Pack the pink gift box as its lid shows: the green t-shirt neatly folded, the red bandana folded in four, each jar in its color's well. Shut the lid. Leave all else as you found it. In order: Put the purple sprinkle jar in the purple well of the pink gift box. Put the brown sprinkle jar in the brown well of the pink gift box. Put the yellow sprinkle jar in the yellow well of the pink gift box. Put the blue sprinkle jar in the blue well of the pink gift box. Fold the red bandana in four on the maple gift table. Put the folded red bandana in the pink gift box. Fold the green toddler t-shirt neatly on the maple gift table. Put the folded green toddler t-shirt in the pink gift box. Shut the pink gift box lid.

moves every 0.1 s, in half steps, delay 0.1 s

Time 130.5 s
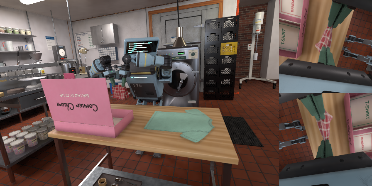C514 R443562558523597492467500406003e386542615 L461562551477597508533500594002e549522557

hold
hold
hold
hold
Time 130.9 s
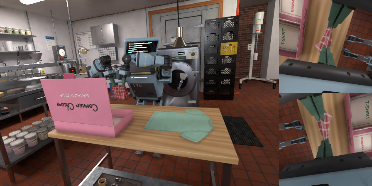C514 R443562557523597492467500406003e386542615 L461562551477597508533500594002e549522557

hold
hold
hold
hold
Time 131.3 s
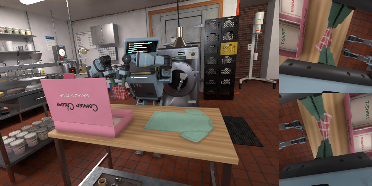C514 R443562557522597492467500406003e386542615 L461563551477597508533500594002e549522557

hold
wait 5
B503498500
B510493500
B521486500
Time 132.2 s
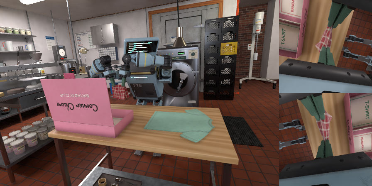C514 R443562557522597492467500406003e384542614 L461562551477597508533500594002e548522556

B532479500
B541474501
B547470501
B550468501
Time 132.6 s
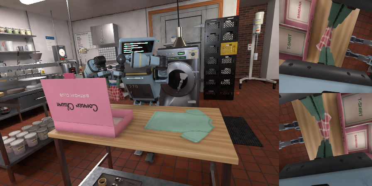C514 R427562544522597492467500406003e369542602 L444562538477597508533500594002e533522544

B550467500
B546470500
B539475500
B529481501
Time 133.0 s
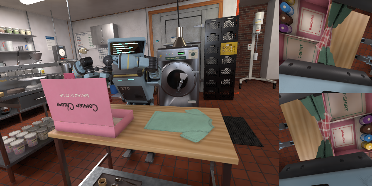C514 R409563531523597492467500406003e350542587 L426563524478597508533500594002e513522530

B519488501
B508495500
hold
hold
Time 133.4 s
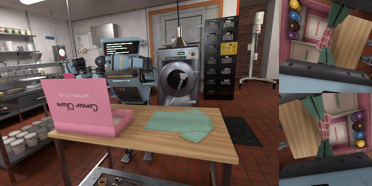C514 R403563525523597492467500406003e345542583 L420563519477597508533500594002e509522526

hold
hold
hold
hold
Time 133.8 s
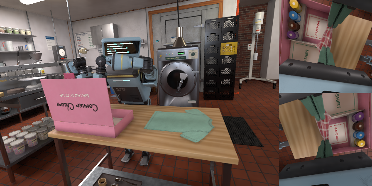C514 R403562526523597492467500406003e346542584 L421563520477597508533500594002e509522526

hold
hold
hold
hold
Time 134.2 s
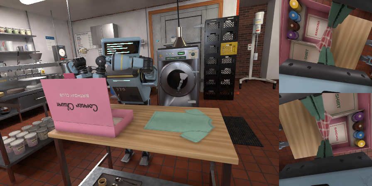C514 R403562526523597492467500406003e346542584 L421563520477597508533500594002e509522526

hold
hold
hold
hold
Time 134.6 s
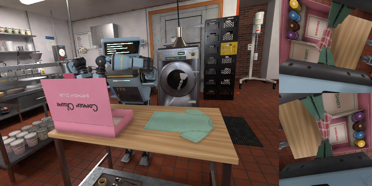C514 R403562526523597492467500406003e346542584 L421563520477597508533500594002e509522526

hold
hold
hold
hold
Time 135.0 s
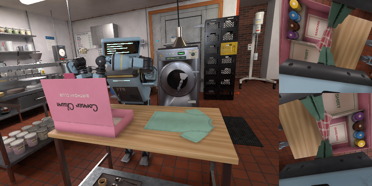C514 R403562526523597492467500406003e346542584 L421563520477597508533500594002e509522526

hold
hold
hold
hold
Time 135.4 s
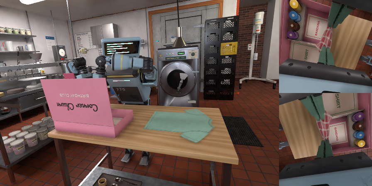C514 R403562526523597492467500406003e346542584 L421563520477597508533500594002e509522526

hold
R490502498 L490502498
R479504496 L480504497
R468506493 L472506494
R465508493 L468506493
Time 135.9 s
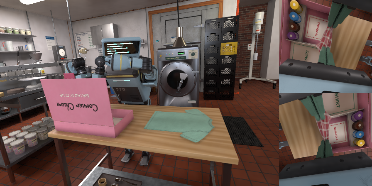C514 R400563525523597492467500406003e344543585 L418563519477597508533500594002e505523526

R463508494 L468508493
R465508495 L469508494
R470510495 L473510495
R479512498 L482512498
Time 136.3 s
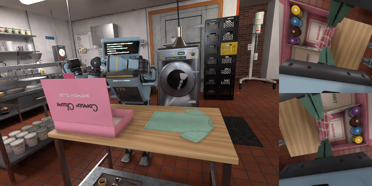C514 R393565524523597492467500406003e342544587 L411565518477597508533500594002e498524528

R486516500500502500500 L490514498500500500500
R491520503501502499500 L494518500501500499500
R494524503504500499500 L497524503504500499500
R496528504507500499500 L497528503507500499500
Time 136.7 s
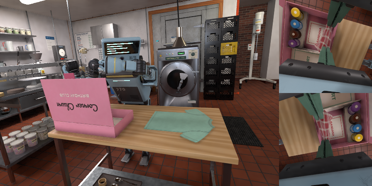C514 R390568524524597493466501406003e340547588 L408568518478597509533499594002e496527527

R497530503509500497500 L500530503509500497500e494514497
R499530504509500497500 L500530503507500496500e493512499
R500528506509500497500 L501528504507500496500e496512499
R500524506509500497500 L501526504509500497500
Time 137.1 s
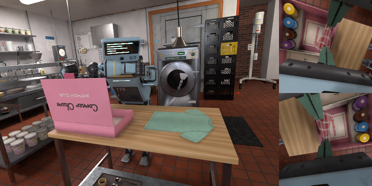C514 R390575525525597499467507406003e340551588 L408575519480597515533493594002e494530527

R500520506509500497500 L503520506509500497500
R501516507509500497500 L504516507509500497500
R503516509509498497500 L504514507509500497500
R503514511510498499500 L506514509510500496500
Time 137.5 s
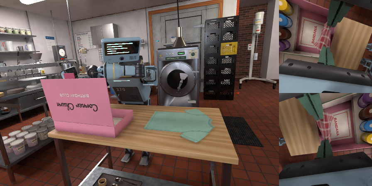C514 R390579526528596504467514407003e340553588 L408579520481596521533486593002e494533526

R504514513510500499500 L506514511510500496500
R504512513510500496500e499500501 L507512513510500496500
R504510513510500496500e499496501 L506510511509500497500
R503508511509500497500e499494501 L504510510509500497500
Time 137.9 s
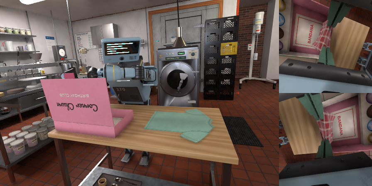C514 R391582529530595511468521408003e340553588 L409582523484595528533479592002e493535526

R503508509507500499500e499492501 L506508509506500497500
R501506507e497490503 L504506507506500497500
hold
hold
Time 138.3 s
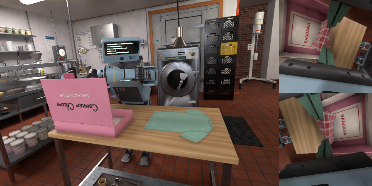C514 R391583530531594515468525409003e340552588 L410583524485594532532474591002e493537526

hold
hold
hold
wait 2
R499504499503500500500 L500504497
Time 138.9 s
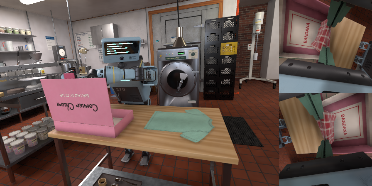C514 R391583530531594515468525409003e340552588 L410583525485594532532474591002e493537526

R499508496 L500508494
R497510494 L499510493501500499500
R496510493501500499500 L499510493
R496510493 L497512491501500499500
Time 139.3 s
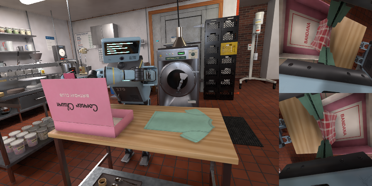C514 R391585529532593516468527409003e341553588 L409585523486593533532473591002e492538526

R496510490 L497510489
R496508487 L497508486
R494508486 L496508484
R492506480 L495508480
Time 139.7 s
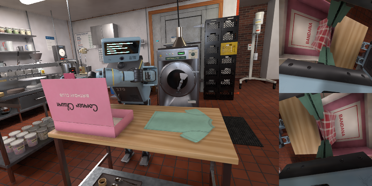C514 R390587527532593517468527409003e342554586 L408587521486593533532473591002e490540526

R492506477499500501500 L495506477497500500500
R490506476497500503500 L492506474
R490506476 L492506474496500501500
R489504474497500503500 L492504474
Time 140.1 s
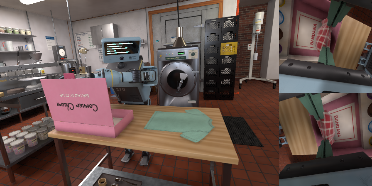C514 R388589522531594516468526409003e344554584 L407589516486594532532474591002e486541528

R490504476 L493504476
R493502482497500500500 L495504483
R494502486497500500500 L496504487497500500500
L497502491
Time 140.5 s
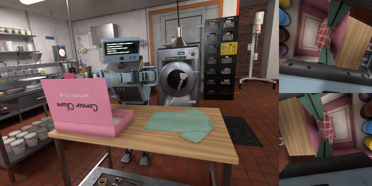C514 R387589518531594514468525409003e347554582 L405589512485594531532476591002e483542529

hold
hold
hold
R494506491496500501500 L499506490496500501500
R492512483491500503500 L496512482493500504500
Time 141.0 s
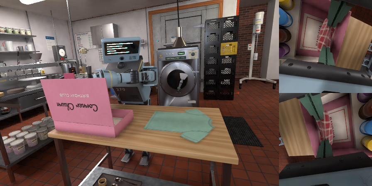C514 R387590517531594514468524408003e347554582 L405590511485594530533476592002e482542529

R492518477489500503500 L493518476490498504500
R490522473487500504500 L492520472489498506500
R489524472487500504500e500502500 L490522473487500507500
R489524474487502504500 L490522473487500507500e500504497
